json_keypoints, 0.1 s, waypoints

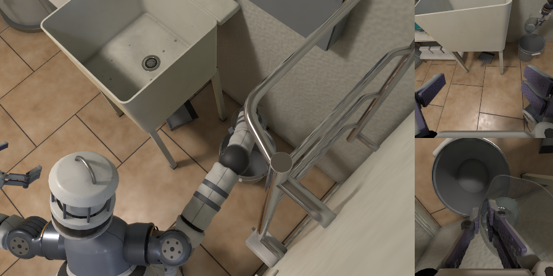R 598 -419 410, 13 -1 -99, 88 46 11, 11. L 312 233 850, 69 -32 -65, -54 -82 -18, 120. Camera 14 -420 1773, 37 12 -92, 6 -99 -10
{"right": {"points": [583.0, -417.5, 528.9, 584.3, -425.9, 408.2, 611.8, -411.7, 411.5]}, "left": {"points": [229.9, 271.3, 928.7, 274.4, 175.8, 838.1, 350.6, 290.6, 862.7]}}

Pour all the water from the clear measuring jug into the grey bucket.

{"right": {"points": [576.3, -431.1, 521.7, 582.5, -448.1, 402.7, 600.7, -439.9, 404.1]}, "left": {"points": [229.2, 271.4, 928.3, 274.0, 176.0, 837.9, 350.1, 290.8, 862.7]}}
